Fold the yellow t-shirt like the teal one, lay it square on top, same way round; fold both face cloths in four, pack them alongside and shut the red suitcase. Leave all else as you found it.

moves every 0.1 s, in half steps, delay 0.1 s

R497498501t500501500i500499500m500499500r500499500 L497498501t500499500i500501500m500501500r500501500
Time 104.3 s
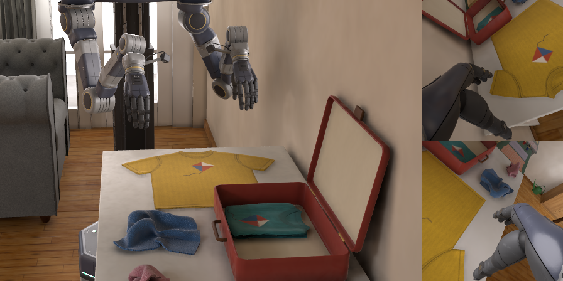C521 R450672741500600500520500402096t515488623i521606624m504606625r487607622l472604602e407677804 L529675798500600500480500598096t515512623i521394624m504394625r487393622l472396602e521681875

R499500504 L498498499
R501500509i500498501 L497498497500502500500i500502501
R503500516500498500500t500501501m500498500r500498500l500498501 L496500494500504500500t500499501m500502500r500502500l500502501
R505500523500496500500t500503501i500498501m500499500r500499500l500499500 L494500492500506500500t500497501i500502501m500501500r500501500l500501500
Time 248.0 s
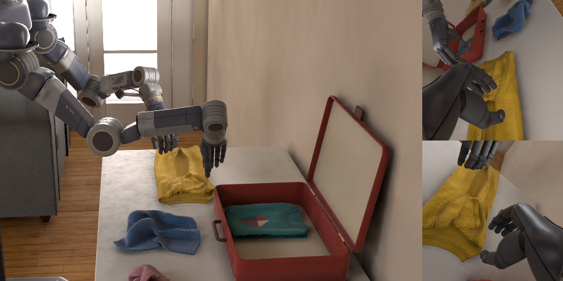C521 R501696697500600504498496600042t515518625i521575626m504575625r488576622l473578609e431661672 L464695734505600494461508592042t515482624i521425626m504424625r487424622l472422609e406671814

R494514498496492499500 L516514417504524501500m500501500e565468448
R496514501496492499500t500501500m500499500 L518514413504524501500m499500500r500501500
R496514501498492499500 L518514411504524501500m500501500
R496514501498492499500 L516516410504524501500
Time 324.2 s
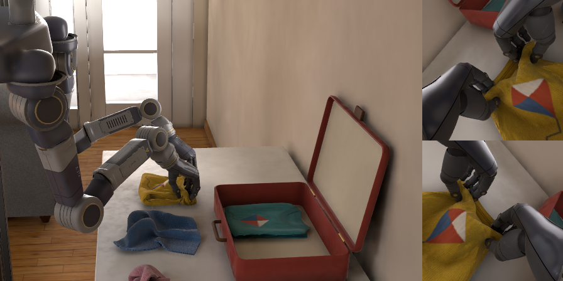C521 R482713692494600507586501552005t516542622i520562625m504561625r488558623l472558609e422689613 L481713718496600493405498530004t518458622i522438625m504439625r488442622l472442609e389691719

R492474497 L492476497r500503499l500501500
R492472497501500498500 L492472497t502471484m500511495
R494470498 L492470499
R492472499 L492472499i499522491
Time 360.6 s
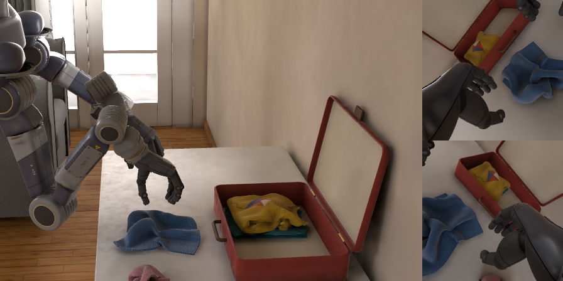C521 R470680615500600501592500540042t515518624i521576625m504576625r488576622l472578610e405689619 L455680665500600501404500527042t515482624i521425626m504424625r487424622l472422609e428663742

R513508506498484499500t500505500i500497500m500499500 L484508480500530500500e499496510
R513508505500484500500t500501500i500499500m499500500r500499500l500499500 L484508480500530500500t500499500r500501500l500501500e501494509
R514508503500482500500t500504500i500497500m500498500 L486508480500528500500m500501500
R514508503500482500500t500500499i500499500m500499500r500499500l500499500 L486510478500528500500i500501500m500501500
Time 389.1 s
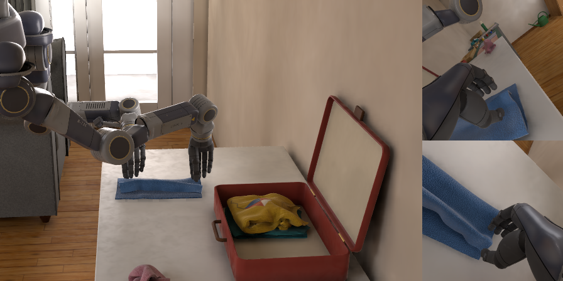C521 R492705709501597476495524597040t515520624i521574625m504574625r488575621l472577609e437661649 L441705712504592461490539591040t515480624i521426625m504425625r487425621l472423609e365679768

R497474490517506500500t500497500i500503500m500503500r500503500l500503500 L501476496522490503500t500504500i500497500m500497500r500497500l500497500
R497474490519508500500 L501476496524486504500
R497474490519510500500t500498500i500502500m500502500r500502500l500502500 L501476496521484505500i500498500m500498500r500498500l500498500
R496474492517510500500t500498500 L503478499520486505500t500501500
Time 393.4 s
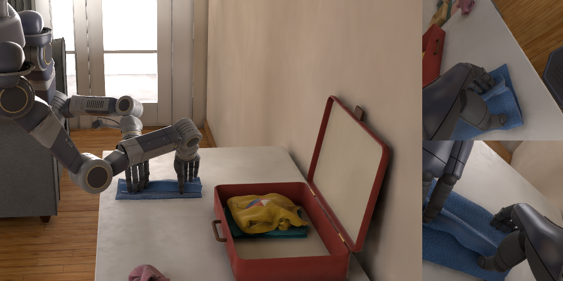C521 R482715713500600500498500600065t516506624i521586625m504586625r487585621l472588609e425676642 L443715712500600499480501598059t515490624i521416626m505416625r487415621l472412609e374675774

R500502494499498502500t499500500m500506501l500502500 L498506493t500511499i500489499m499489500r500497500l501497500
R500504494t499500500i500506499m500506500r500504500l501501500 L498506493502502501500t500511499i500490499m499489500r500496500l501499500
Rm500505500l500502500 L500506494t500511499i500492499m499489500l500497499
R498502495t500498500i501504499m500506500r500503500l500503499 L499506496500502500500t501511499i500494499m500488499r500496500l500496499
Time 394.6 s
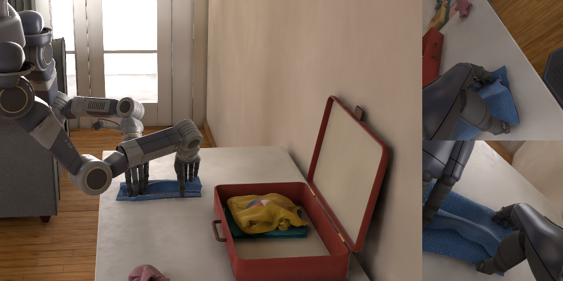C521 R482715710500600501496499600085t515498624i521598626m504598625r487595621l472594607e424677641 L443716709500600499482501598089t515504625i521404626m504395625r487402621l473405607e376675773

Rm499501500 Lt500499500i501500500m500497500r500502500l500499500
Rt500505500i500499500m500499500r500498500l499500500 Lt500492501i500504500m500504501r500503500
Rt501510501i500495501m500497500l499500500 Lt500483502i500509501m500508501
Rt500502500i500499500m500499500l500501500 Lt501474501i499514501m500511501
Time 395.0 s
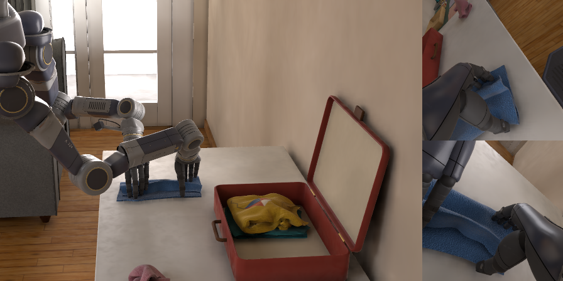C521 R482715710500600501495499600081t515502624i521598625m504599625r487594621l472593608e425677641 L443716709500600499483501599081t515497626i521406626m505397625r487405621l473404607e376675773

Rt500505501i500496501m500496501r500497500l500501500 Lt501481500i500511501r500501500l500501500
Rt500507500i500494500m500495500 Lt500492499i500506500r500502500l500502501
Rt500505500i500496500m500496500l500499500 Lt500499498i500509498m499508499r500506500l500505502
Rt500501500 Lt500498498i500510498m499512499r500514500l500513502
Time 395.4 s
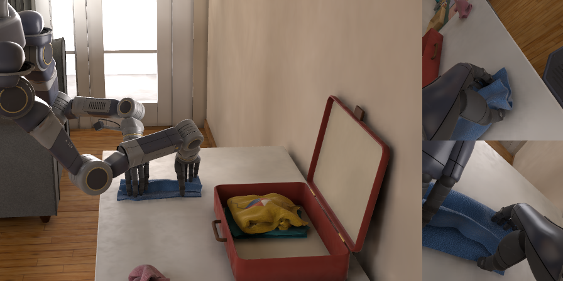C521 R482715710500600501495499600071t515509625i521594626m504596625r487591621l473592608e425677641 L443715709500600499483501599055t516480625i521416626m504405626r487408621l473406608e376675773

R499500497i500498500m500497501r500497500l500498501 L498500499t500500499i500506499m500509499l499509502
R499492496 L498492499t499509501i500495501m500500501r500502501l500501500
R499484496500502500500 L498480499502498501500t499513500i500492500m500499500r500495500l500495500
R499472497500504500500t500497500i500499500m500499500r500502500l500503499 L498470499500496500500t500521500i500483500m500491500r500485500l500488497
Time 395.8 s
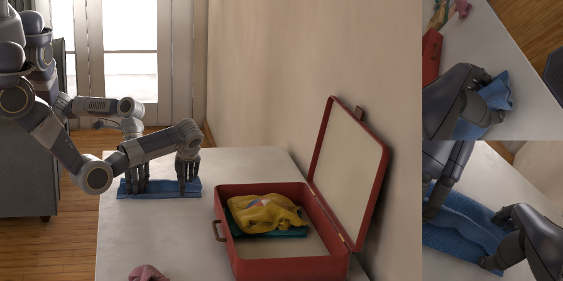C521 R482714710500600500496500600071t515507625i521593626m504593626r487589621l473590609e425677641 L443714709500600500482500598057t515487625i521417626m504411626r487415622l472412609e377675774

R499462497500506500500t500494500i500501500m500501500r500505500l500505498 L499462497500494500500t500508500i500495500m500500499r500496499l500497499
R501454498500506500500t500493499r500506500 L501456498500492500500t500510500i500492500m500494500r500493500l500494498
R501454496500504500500r500503500 L501456498500494500500t500504499m500498500l500497499
R501458496500504500500 L500460500500494500500
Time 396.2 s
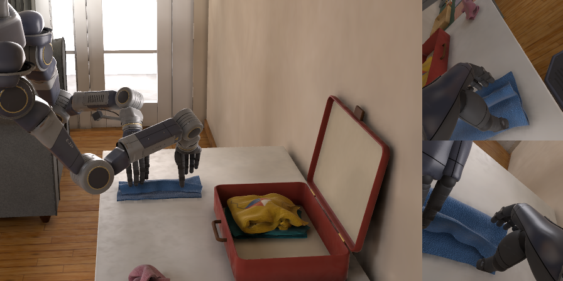C521 R483704710500600500500500600078t515501624i521593626m504594626r487594621l473593608e426675641 L443705709500600500478500597079t515500625i521406626m504406625r487406622l473406608e379673775

R501466498500504500500 L499466497t500501500i500499500r500499500l500498499
R499474497500504500500 L499476497500496500500
R499484497 L499486497i500501500
L498492499
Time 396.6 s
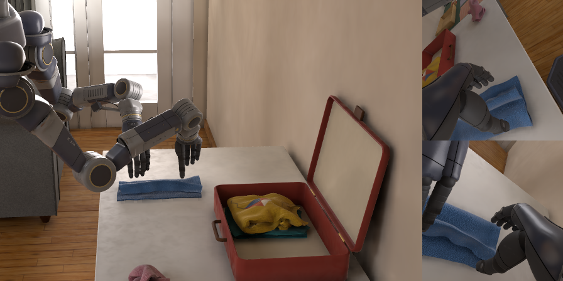C521 R483699709500600500502500600079t515500624i521593626m504594626r487594621l473593608e427675642 L444700709500600500475500597081t515501625i521405626m504406625r487405622l472405607e380672776

R498498499
hold
L499500497
hold
hold
L499500497
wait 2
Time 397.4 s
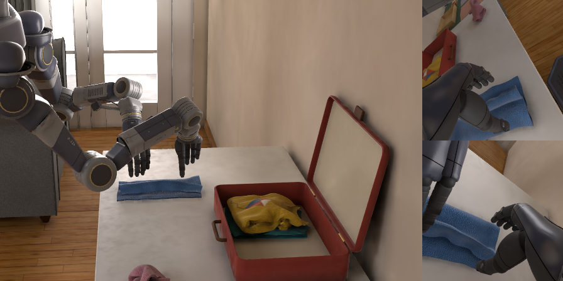C521 R483699709500600500502500600079t515500624i521593626m504594626r487594621l473593608e427674642 L444699709500600500475500597080t515501625i521406626m504406625r487405622l472405607e380672776

R496498499t500502500i500499500m500499500r500499500l499501500 Lt500499500i500501500m500501500r500501500
R494498500t500507501i500498500r500497500l499499500 L498500499t500496500i500502500m500502500r500504500l500502501
R491500501498498499500t500503500m500497500 L498500499498502499500t500498500m500503500r500502500
R490500503497498501500t500508500i500497500r500495500l500497501 L498500499497502501500t500495500i500503500r500505500l500505502
R487500506499498502500t501518499i500491500m500495499 L497500501497502501500t501482500i500510500m500506500
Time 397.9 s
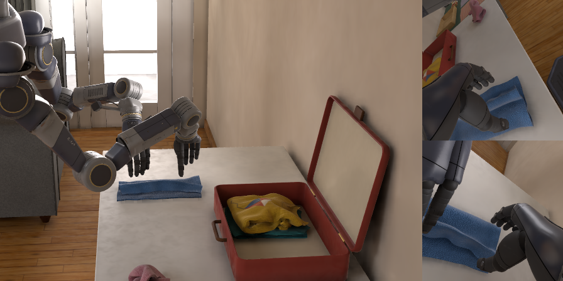C521 R481699710499600499501501600072t515505624i521591626m504592626r487591621l472592608e427674642 L444699709500600498475501597074t515498625i521408626m504408625r487408622l472407608e380672776

R487500506499496502500t500504500i500496500m500495500r500495500l500495501 L497502501496504501500t500497500i500504500r500504500
R485502505i500496500m500495500 L497502501496504501500t500499499i500503499m500505500r500504500l500503501
R487502506499496502500t500503500i500498500m500498500r500495500l500495500 L497502501497504501500t500498499i500503500m500503500r500506500l500505500
R487502506t501514499i500493500m500497500r500496500 L497504503497504501500t500500499i500503500m500503500r500502500l500504500
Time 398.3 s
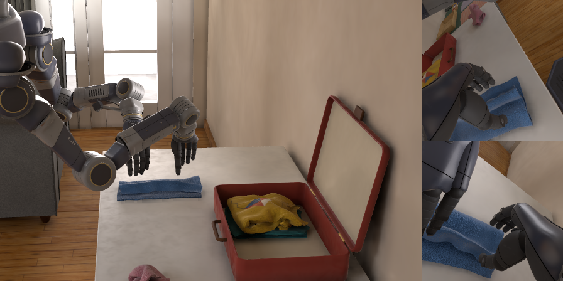C521 R479700712498600498499502600059t515511624i521585626m504586625r487586621l472586609e427675643 L443700710499600495478504598061t515491624i521415625m504414625r487414622l472412609e379673776

R487502506497498501500t500503500i500496500m500495500r500495500l500496500 L497504503496504501500t500494500i500505500m500503500r500506500l500506500
R487504506497496501500i500496500r500496500l500497500 L497504503t501483498i500511499m500507499
R487504508t499496500i500496500m500495500r500495500l500495500 L497504503497502501500t500495500i500505500m500505500r500505500l500505500
R487504508499498502500i500496500m500495500r500496500 L496506505497504501500t499499500i500503500m500505500r500505500l500504500
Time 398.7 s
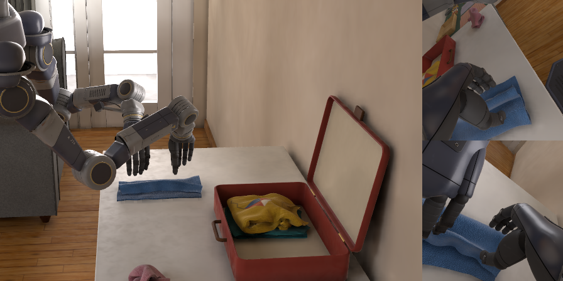C521 R476701714497600497496503600050t515516624i521579626m504581625r488580621l472582609e426674644 L443701711498600493480507598041t516478623i521424625m504420625r487419622l472418609e378673776

R487506506499496502500t500504500i500495500m500495500r500495500l500495500 L498506506496504501500t499499500i500502500m500501500r500506500l500505500
R489506507i500496500m500495500r500496500 L499506504t501486498i500508499m500503500
R489506507499498502500t500504500m500499500r500494500l500495500 L497506503496502501500t500497500i500504500m500504500r500506500l500505500
R487506506497496501500t501516497i500491498m500495499 L496508505496504501500t500500501i500503501
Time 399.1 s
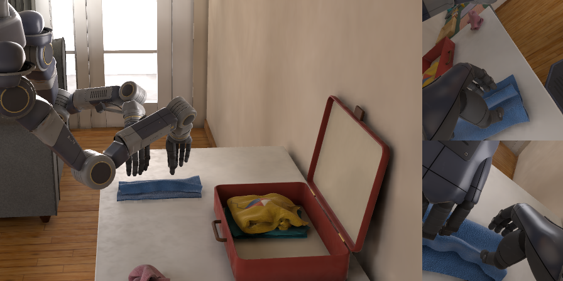C521 R474702716496600496494503600041t515519624i521575626m504576625r488575621l472577609e426674644 L443702712497599490482509598033t516474623i521428625m504423625r487425622l472423609e377673775

R487506508t500504500i500494500m500495500r500495500l500494500 L497508508497504501500t499502502i500503501m500504501r500506500l500505500
R488508509497498501500t500502500 L497508508497502501500m500504500l500504500
R488510509t499499502i500498501m500496501r500495500l500494500 L495510507496502499500t500496500i500506500m500505500r500505500l500505500
R488512511t500502501i500497500m500495500 L495514509494502498500t500496500m500505500l500504500
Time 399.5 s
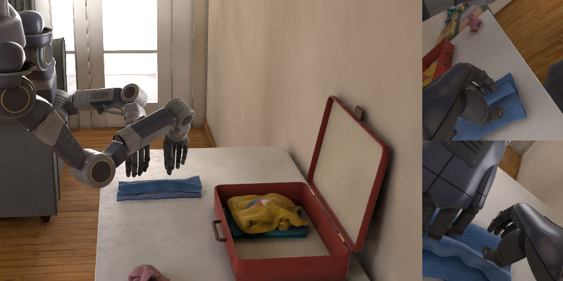C521 R472704718495600494492505600029t515525624i521568626m504571625r488569621l472570609e426674646 L442705714497599487485512598029t515475625i521432626m504429625r487432622l472429609e374674774

R486518510498500499500t500503500i500494500m500495500r500495500l500495500 L496516511494500498500t500494500i500505500m500505500r500505500l500505500
R488520511t500505500m500494500r500496500 L494520511494500500500t500495500m500505500l500504500e486502497
R491522507498500499500t500505499i500498500m500499500r500496500l500497500 L495522509494500500500t500496500i500503500m500505500r500504500l500504500
R495524502t501516495i500493497m500496498 L498522506m500505500
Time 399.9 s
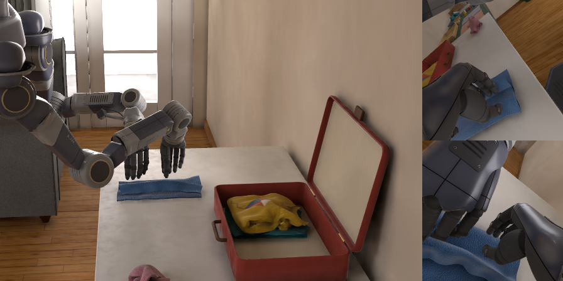C521 R469709720495600493492507599018t515530624i521563626m504564626r488563621l472565609e424675647 L442709716497598482485518597018t515469625i521437626m504435625r487437622l472435609e371675773

R496522499t500503499i500497499m500498499 L498522499t500494498i500504499m500501499
R498520499t501509497i500494498m500496499 L498522499500500500500t500499500i500501500m500502500
R498518499t501512496i500492498m500495499 L498518499
R497514497t499495502i500503501m500499501 L499514497
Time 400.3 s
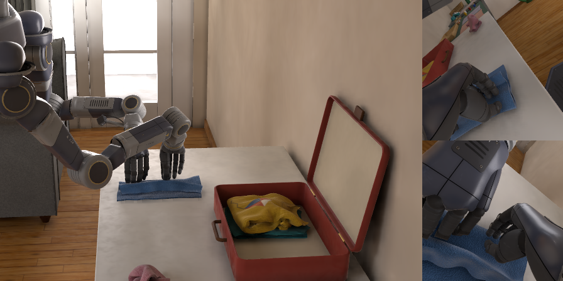C521 R469714721495600492492507599001t516542621i521556623m504561624r488562621l472564609e423676646 L442714717497598481485518597013t515467624i521439626m504438625r487438622l472436609e369677772

R499508497t499496502i500503501m500501501r500495500l501495500 L499510497
Rt499489503i500506502r500500501l501500500 Lt500502500
Rt500494502r500501500
Ri500504501m499502501 Lt500503500
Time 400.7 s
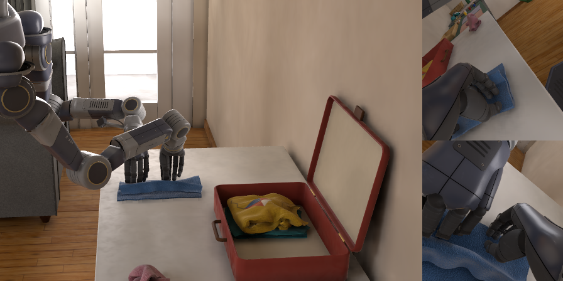C521 R469715721495600493492507599010t515534624i521559625m504560625r488561622l473563609e423676646 L442715717497598481485518597013t515466624i521439626m504438625r487438622l472436609e369677771

R498502499i500504501m499502501r500502500
Rm499502501 Lt499503501i501500500
Rt500498500i501504501m500502501
Rt500497500i501505501m500503501r500502500 Lt499504501i501499500m500499500r500499500l500499500
R499502497m500504501 Lt499505501
Rt500496500i500506501m500505501r500504500l500502500 L499506497502500501500t499507501i500497500m500498500r500498500l500498500
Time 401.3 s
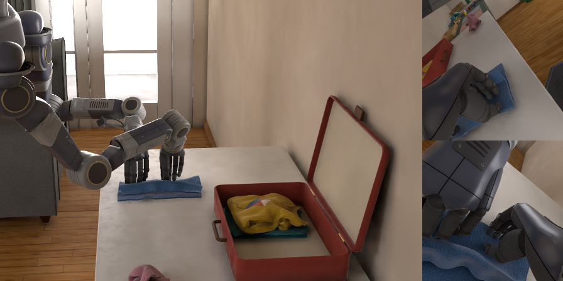C521 R469715721495600493492507599015t515532624i521562625m504562625r488563621l473564609e423676646 L442715716497598481485518597013t515467624i522438626m504438625r487437622l472435609e369677771

R499502496t500496500i500506501m500505501 L499504496504500501500i500496499m500497500
R498502495t500494500i500508501m500507501r500505500l500504500 L499504496t499510501i499494499m500495500r500497500l500497500
R498502493502500501500i500507501 L500506494504500499500t499510501i499496500
R498502493t500494500i500508501m500507501r500505500l500504500 L500506494506500500500t499512501i500497501m499494500r500496500l500496500
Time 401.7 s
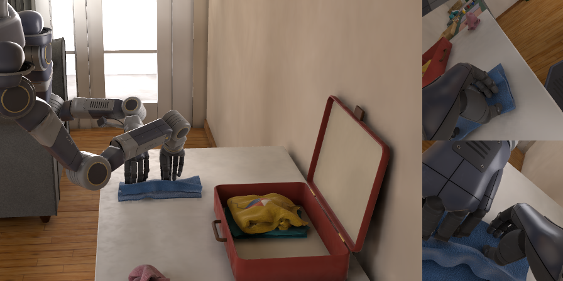C521 R469715720495600493492506599025t515527624i521567626m504567625r488567621l473568609e423676645 L442715716497599484485516598021t515470624i521433625m504434625r487435622l472433609e370677772

R500502494502500501500i500507500m500506501r500504500 L500504494t499512501
R500502494t500494500i500508500m500507501l500504500 L499504496504500501500t500513501i500497500m500494500r500496500l501496500
Ri500507500r500501500 L499506496t500513501m500495500
R498502495502500501500t500494500i500508500m500507500r500502500l500504500 L499506496504500501500t500514501i500495500m500494501r500496500l500496500
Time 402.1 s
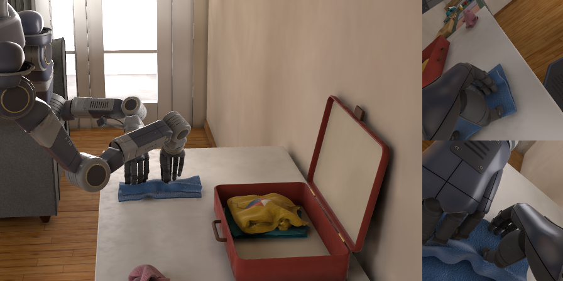C521 R469714719495600494492505600036t515521624i521573625m504572626r488571621l473572609e422677645 L442715714496599487485513598031t515475624i521431625m504429625r487431622l473428609e372676772

R498502493t500499500 L499504496i500496500
Rt500499500i500506500m500506500r500503500l500504500 L499506496503500499500t500514500i500494500m500495500r500496500l500496500
R499502496 L499506497503500499500t500513500i500497500
R498502493t500501500i500505500m500504500r500499500l500499500 L499506497502500501500t500514500i500495500m501495500r500496500l500496500
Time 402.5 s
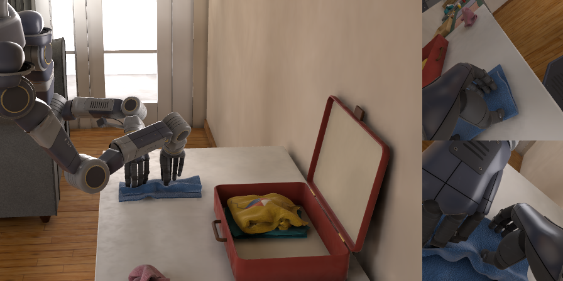C521 R469715718495600495492504600042t515520624i521577625m504577625r488574621l473576609e422677644 L442715713497599489485511598042t515482624i521426625m504424625r487427622l473424609e372676772

Rt500500501i500502500m500501500r500499500l500499500 L499506496502500501500
R499502496500500500500t500497500r500502500l500502500 L499504496502500501500t500514500i500494500m501495500r500495500l500496500
R500502494t500495500i500499500r500505500l500505500 L499504496502500501500t500513501m500495501r500495500
R499502491t500493500i500501500m500501500r500506500l500506500 L499506497502500501500t500513500i500495500m500494500r500494500l500497500
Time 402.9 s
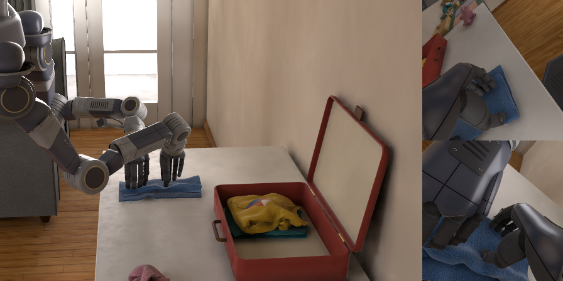C521 R469715717495600496492504600043t515520624i521578625m504578625r488575621l473576609e422678644 L442715712496599490485509598051t515487624i521422625m505421625r487423622l472421609e373676772

R498502493500500500500t500493500 L499506497t500507500i500500501m500497500r500500499l500501500
R500502494t500493500i500503500m500502500r500504500l500503500 L499506497t500495500i500504500m500501500r500505500l500504500
Rm500502501r500503500 Lt501487499i500507499m500504500
R499502496t500496500r500503501 L499504497500500500500t501482499i500509499m500505500
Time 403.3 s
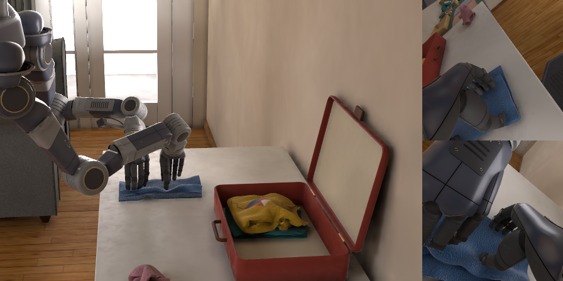C521 R470715716495600496492504600051t515513624i521579625m504580625r488580621l473582609e421678643 L442715712496600491485508599049t515486624i521424625m505420625r487424622l472423609e374676772

Ri500502501 L499504496t501487499i500506499r500503500l500503500
L499504496t500494500i500504500m499505500r500505500l500505500
Ri500502501 Lt500500501r500506500l500506500
Rt500498501 Lt500502500m500504500r500505500l500505500
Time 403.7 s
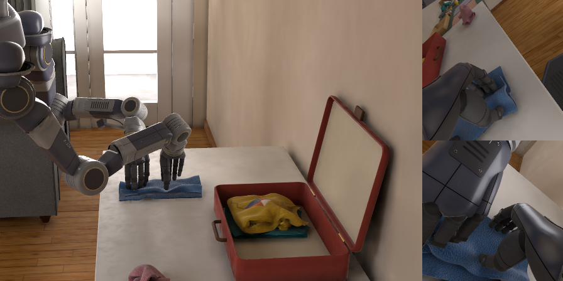C521 R470714716495600496492503600053t515512624i521580626m504581625r488582622l473582609e421678643 L442715712496600491485508599032t515475623i521430625m504425625r487429622l472428609e374676772

Rt500499501i500502500 Lt500502500m500503500r500504500l500504500
Rr500500499 Lr500503500
Ri500503499 Lt500503501
R499502497500500500500 L499502502
Rl500501500 L499502504498500499500t500503501
Ri500503500 L499502504496500501500i500500501l500501500
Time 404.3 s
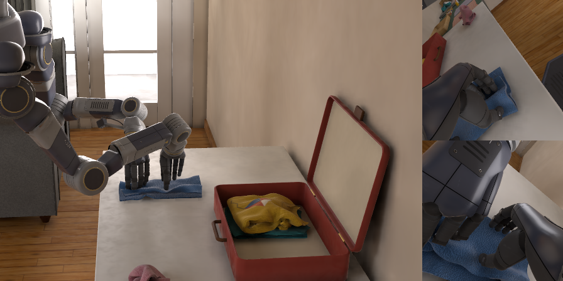C521 R470714716495600496492503600053t515512625i521580625m504581625r488582621l473582609e421678643 L442715712496599491485509598032t515476623i521431625m504427625r487433622l472431609e374676772

R498504495t500498499i500504500m500502500r500501500l500502500 L499502504494500500500
L499502504t500505501i500497501m500499501r500497500l500497500
R499502496t500495499i499506500m500504500r500503500l500503500 L497502501498500499500t499506501i500496500m500498501r500493500l500493500
R498502493m500504500 Lt499513501i500489500m500491500r500489500l501487500
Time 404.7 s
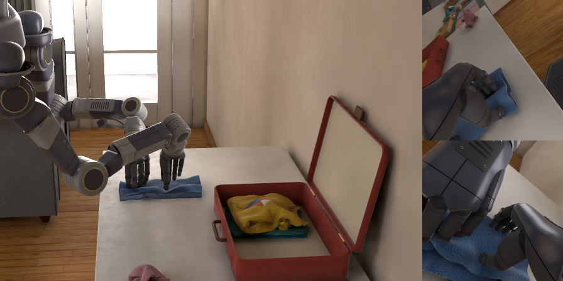C521 R470715716496600496492503600054t515512624i521582625m504582625r488582621l472584609e421678643 L442715712496599487485512598032t516476624i521430626m504427625r487433622l472432609e373677771

R498502493t500493500i500507500m500506500r500503500l500503500 L499502497t499506501i500496500m500497500r500493500l500493500
R498502493t500494500i500505500l500501500 L499502497502500501500t500515501i500491500m500491500r500489500l501491500
R498502493t500492500i500506500m499506500r500503500l500503500 L499504497t500510501i500499500m500499500r500496500l500497500
R500502494502500501500 L499504496502500501500t500517500i500493500m500493500r500492500l501494500
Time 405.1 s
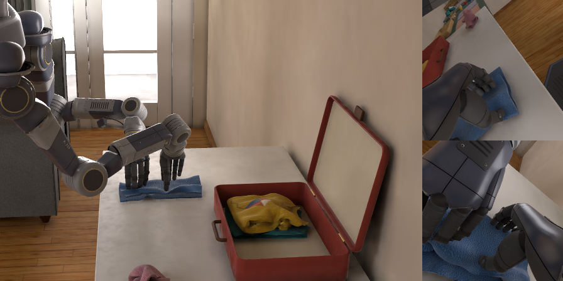C521 R470714715496600496492503600063t515509624i521588625m504586625r487585621l472588609e421679642 L442715712496599487485513598044t515481624i521422626m504421626r487422622l472420610e373677771

R500502494t500491500i501504500m500507501r500504500l500503499 Lt500513500i500499500m500499500r500499500l500498500
R500502494 L499504497502500501500t500518499i500494500m500494500r500494500l500494499
R498502493t500493500i501503500m500507501r500503500l500502499 L499504497t500515499i500497500m500497500r500497500l500497500
Ri500501500m500506500l500504499 L499506496502500501500t500518498i500492499m500493500r500494500l500495499
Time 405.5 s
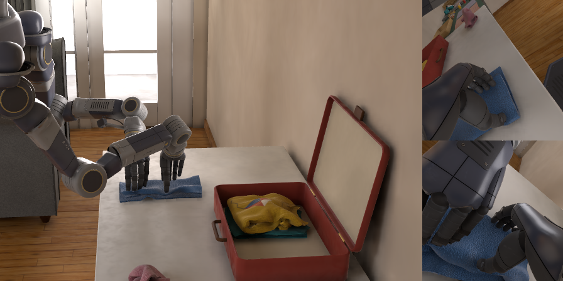C521 R470714714495600497492502600075t515501624i521593625m504590626r487590621l473588609e421679641 L442714711496599488485511598059t515491624i521417626m504417625r487416622l473413609e374677771

R499502496i500499500m500506500r500502500 Lt501515498i500492499m500492500r500494499l500499500
Rt500504501i500497501m500501500r500496500l500499500 L499504497t501514498i500492499m500492500r500494499l500498499
R499502497t500513501i500494501m500497500l500497501 Lm500493500r500494499
Rt501521501i500490501m500494500 Li500497500m500493500
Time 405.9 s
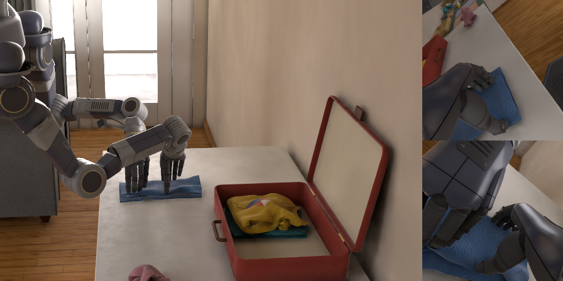C521 R470715713495600497492502600078t515500625i521593626m504592625r487589621l473590609e421679641 L443715710496599489485510598077t515502623i521409625m504411625r488411621l473412610e374677771

Rt501525499i499488500m500493500 Lt500494502i500504501m500502500r500506500l499503500
Rt501517499m500494500r500498500l500498500 Lt500480503i500511501m500507500r500508501l499503500
Rt500509498i500492499m500493499r500493500l500493500 Lt500491501i500504500m500502500r500501501l499497499
Rt499504499i500492499m500490500r500488500l500488500 Lt500496500l499492498
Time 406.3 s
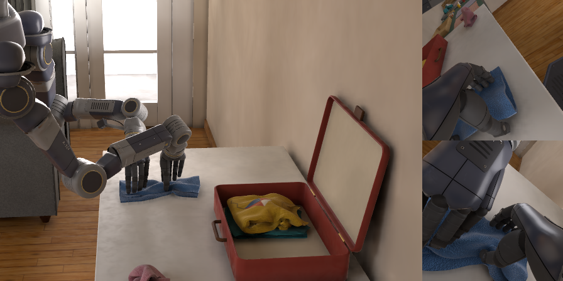C521 R470714714495600497492502600046t516522625i520582626m504584625r488586621l473587610e421679641 L442715710496599489485511598067t515496625i521413626m504413625r488415621l473418611e374677771

Rt499500499r500488500l500489500 Lt500496500i500504500m500503500r500502500l499498498
Rt499499500m500494500r500491500l500492500 Lt500485500i500510500m500507500r500507500l500504499
Ri500498500m500496500r500494500l500495500 Lt500487500
Rt499499500r500496500 Lt500493500m500506500r500507500l500505500
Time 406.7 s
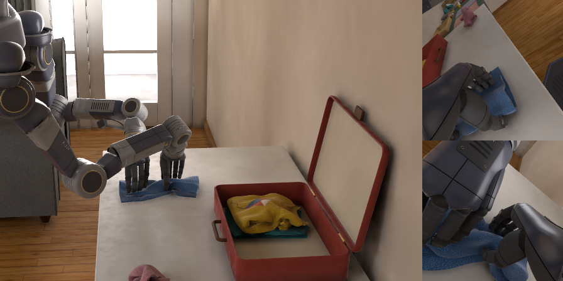C521 R470715714495600497492502600037t516523624i521575625m504575625r488573621l473574610e421679641 L443715710496599489485511598054t515487625i521418625m504417625r487418622l473417609e374677771

Rt499498500r500497500l500498500 Lt500497499i500506500m500507500r500509500l500507500
Rm500498500r500498500l500498500 Lt500500499l500508500
Lm500505500r500507500l500506500
Lt500501500i500503500m500504500r500505500l500505500
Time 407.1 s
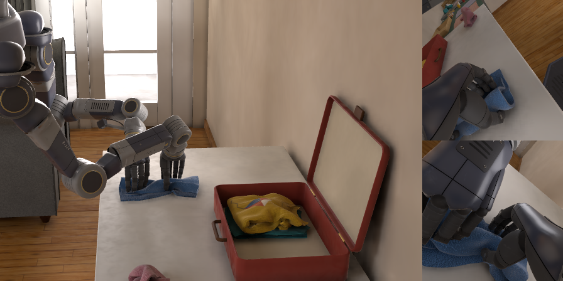C521 R470715714495600497492502600037t515522624i521574625m504573625r488569621l473571610e421679641 L443715710496599489485511598043t515482624i521424625m504424625r487427622l473425609e374677771

Rr500499500
hold
Li500502500m500502500r500502500l500502500
R499502496t500498501m500501501r500500501 L499500497503500499500i500501500m500501500r500501500l500501500
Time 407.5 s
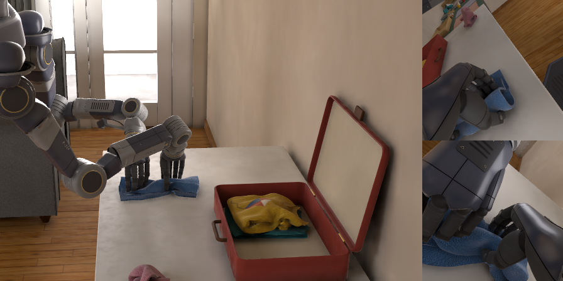C521 R470715714495600497492502600037t515521624i521574625m504573625r488569621l473571610e421679641 L443715710496599489485511598042t515483624i521426625m504426625r487431622l473429609e374677771

R498502493t500490502i500509502m500509502r500510502l499509500 Lt499508502i500492502m500492502r500491502l499492500
R499502491t500476501i500522501m500523502r500522502l499522498 L498498499t499521501i500479502m500477502r500477502l500480499
R500502487t500469499i500526500m500526501r500530500l499527495 L499496497503500499500t500526499i500470499m500474501r500470501l499470494
R499504485t500473496i501525496m500526499r500525499l500520495 L499494497t500521497i500477496m500475498l500479495
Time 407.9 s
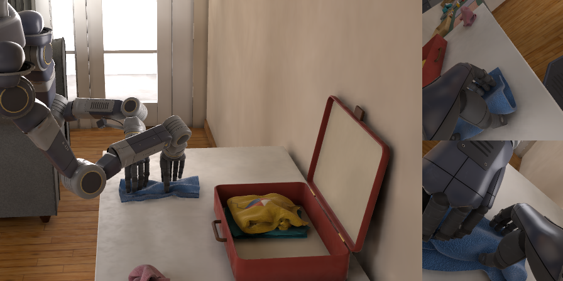C521 R470714712496600498492502600076t515501626i521594627m504591627r488588624l471591608e420680641 L443715711497599490485509598079t515501625i521407627m504408627r487411624l472410608e374677771

R498506487501500503500t500481495i501517495m500522497r500523496l501511495 L499492497503500499500i500484495m500480496r500482497l501488495
R498504489t500493497i500508497m499519496r500519495l501506497 L499490497504500499500i500494498m500490498r500488497l501494497
R498502493500500500500t500500501i500502499m499514497r500513496l500504498 L497490497504500499500i500499500m500498500l500496498
Rt500503501r500500501 L497488497504500499500m500503501r500498499
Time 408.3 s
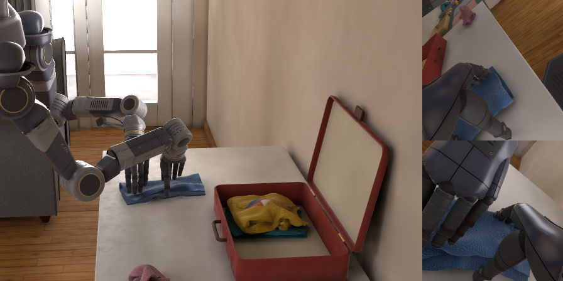C521 R470715710495600499492501600096t515485622i521607624m504613623r487614619l472602604e419680639 L443713710497600493485507599096t515512623i521392623m504391624r487392621l472397603e375676772

R498500499500500500500i500499500m499503499r500493503 L497488497503500499500
Rm499500500 L499488497503500497500
Rm499498500r500496501 L499488497505500498500e509492510
R498500499500500500500i501504499m500497501 L499486496504500499500e513490511
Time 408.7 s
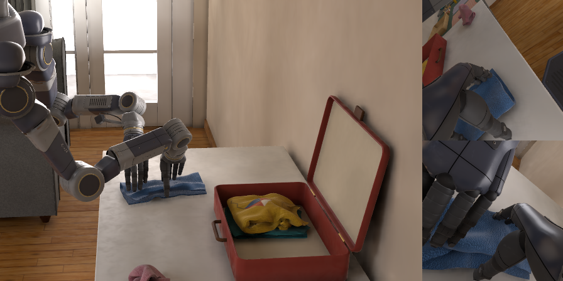C521 R470715710495600499492501600096t515487623i521603625m504614623r488608622l472604602e419680639 L442710710499600496485504599096t515512623i521394624m504393625r487393621l472396602e376675773

Rm500496501r500498500 L499486497504500499500
Ri501505498m500495501r500499500 L499486497
Rm500495502 L499488497503500499500
R498500499i500503499m500494502 L499490497504500499500
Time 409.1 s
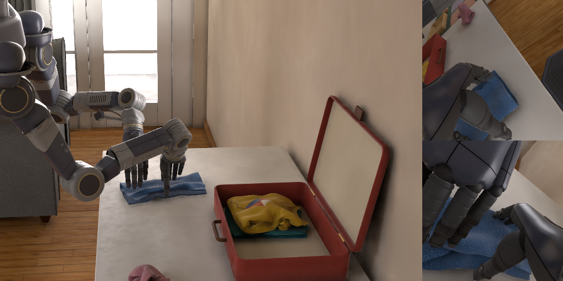C521 R470715710495600499492500600096t515488623i521605624m504611624r488607622l472604602e419680639 L443708710499600498485502599096t515512623i521394624m504393625r487393621l472396602e378674774

R498500499500500500500 L499492497
Rm500494501 L498492495501500498500
Ri500501500m500495501 L497496497501500498500
Ri500499500m500495501
